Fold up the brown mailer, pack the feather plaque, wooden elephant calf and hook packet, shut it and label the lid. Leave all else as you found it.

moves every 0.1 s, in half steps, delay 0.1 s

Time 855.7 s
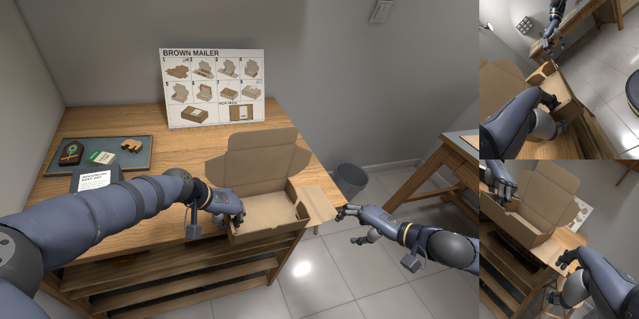C545 R595644331473593524455466583052t515513625i523580625m507580626r490541566l479539560e692594267 L509643332510599503404510473011t515465624i523440625m506439624r489457555l478458550e451557266

R501528484513510503500 L497486499t500518501i500483501m500483501r501502507l501503503
R499530489513514503500 L497460499t500518501i500484501m500484501l501503505
R496536493514516502500 L500444500t500512500i500489500r501503505l501501506e493474486
R496540496518518500500 L504446500500498500500r500502504l501500504e490482485
R493544495520520499500 L509458505498492501500r500500502e499482494
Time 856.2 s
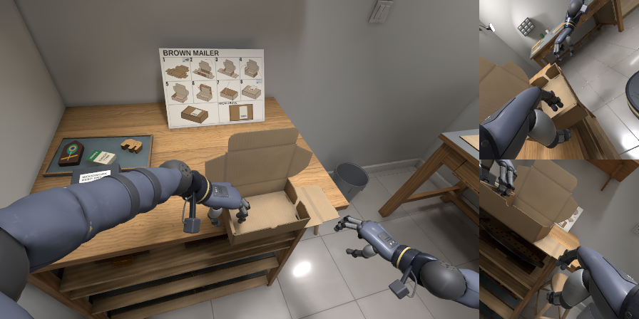C545 R595652329473589537465456582052t515513625i523580625m507580626r490541566l479539560e690606259 L508636332510599503404510473048t515485625i523421626m506421625r490459562l478461555e450553264

R492548497521522498500 L514472511497486504500t500501500r500500502l500500502e513474505
R490550498521524498500 L529484522495476509500r500499501e529468517
R490550498521524498500 L545492532494464514500r500500502e551454531
R490550498521522498500 L543500532495464512500l500500501
R490550498522522500500 L532508524495472509500
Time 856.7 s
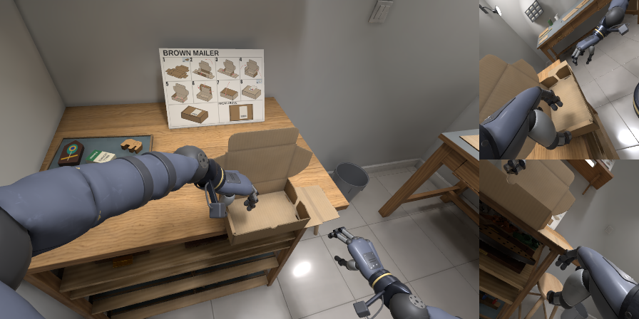C545 R593666329485579560483439577052t515513625i523580625m507580626r490541566l479539560e670634236 L516629337502600500412502452052t515487624i523420625m506420625r491460566l479460559e459543269

R490534498515516499500 L520526514498480505500
R495514498506506499500 L512544507500484504500
L509566500499488503500
L509578500500490500500
L506568499
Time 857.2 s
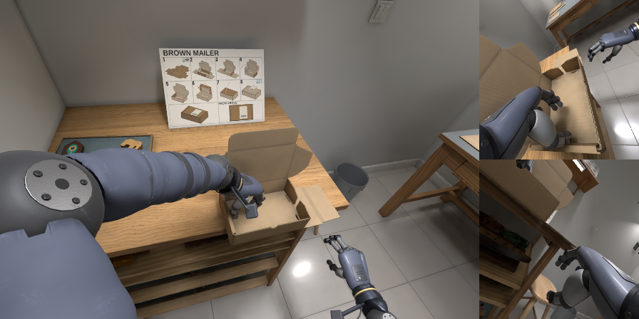C545 R591672328491573568490432572052t515513625i523580625m507580626r490541566l479539560e663639231 L520638340498600498421497438052t515487624i523420625m506420625r491460566l478461559e467542274

L502546499
L499524498
Lm500498501
hold
Lm500498501
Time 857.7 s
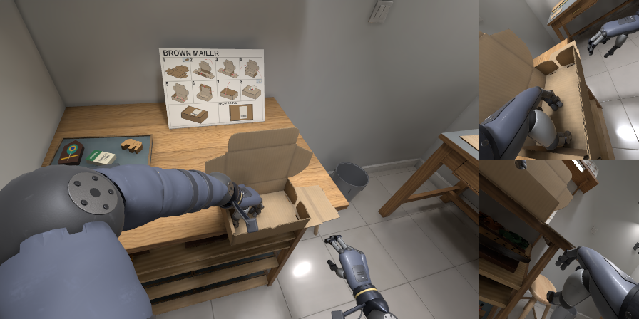C545 R592671328491573568490432572052t515513625i523580625m507580626r490541566l479539560e663639231 L521647340499600500423499436051t515487624i523421625m506421625r491460566l478461560e468548277

R499500503 Li501498501m500497501
hold
hold
R500500504 Lm500497501
Li500497501m500496501
R499502503
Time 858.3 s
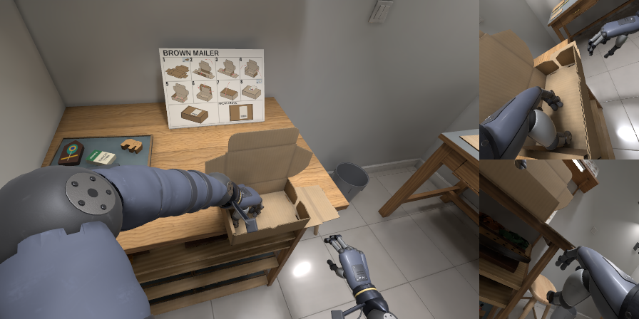C545 R592671329491573568490432572052t515513625i523580625m507580626r490541566l479539560e663639231 L521647340500600500423500436051t515487624i524421625m506421625r491460566l478461560e467548277

hold
hold
R499448507498494501500e528484520
R499396512497488499500e551468540 Li500496500
R497392513497486499500e551464549 Lm501497501
R492410515497486499500e537472553
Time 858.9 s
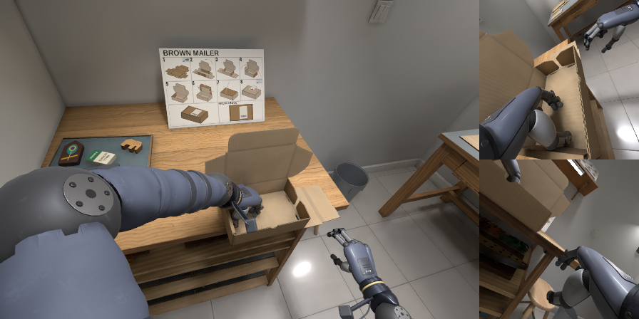C545 R591660330488574567487432572052t515513625i523580625m507580626r490541566l479539560e668636236 L521647340500600500423500436052t515487624i524421626m506420625r491460566l478461560e467548277

R483428524499488498500e519484557
R470440535500490500500e501496564
R451448551498488501500e477508580
R436448565498486501500e458514596
R425446575500486500500e448512606 Li500496501
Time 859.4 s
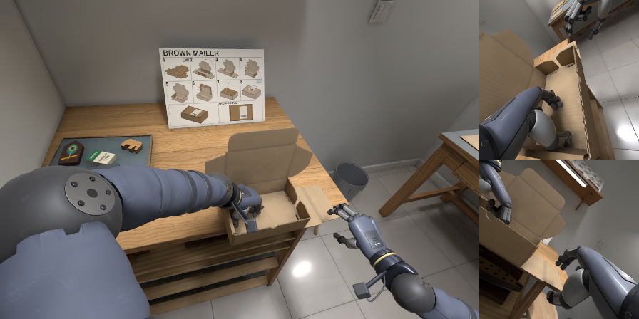C545 R584640337481575564478433571052t515513625i523580625m507580626r490541566l479539560e671633254 L521647340499600500423500436052t515487624i524420625m506419625r491460566l478461560e467548277

R424448576500486500500e442504604
R433456568501488502500e448496588
R451466560501490502500 Li500495500
R473482554
R490496552 Li499495500
